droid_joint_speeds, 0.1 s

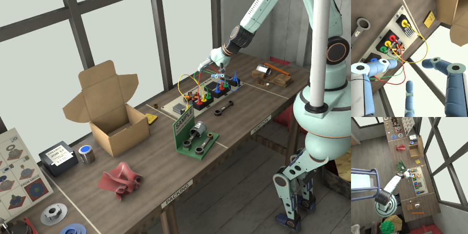R joints -49 12 126 90 -26 -67, 402 322 240, 65 16 -74, 71 21 67, 59, tips 0 -38 140, 32 19 139, -32 19 140. Torso joints 300. Base. Camera -496 1326 947, 62 -53 -58, -70 -70 -11

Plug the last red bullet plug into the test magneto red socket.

done
